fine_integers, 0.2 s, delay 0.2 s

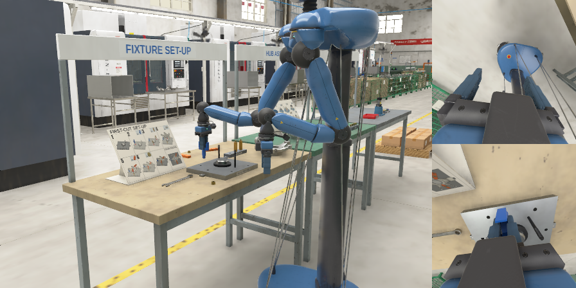R 547 -316 968, 0 0 -100, -58 -82 1, 17. L 235 226 991, 0 0 -100, 0 -100 0, 94. Base. Camera 373 1862 1432, 5 -98 -20, -100 -5 -1
54696,-31587,96816,29895,-9485,-21,1723,23513,22606,99119,-31402,-9,9,9400,0,0,0

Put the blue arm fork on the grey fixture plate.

53520,-21452,96327,29945,-9494,-29,20,23477,22621,99125,-31407,-9,-2,9400,-1,-6,0
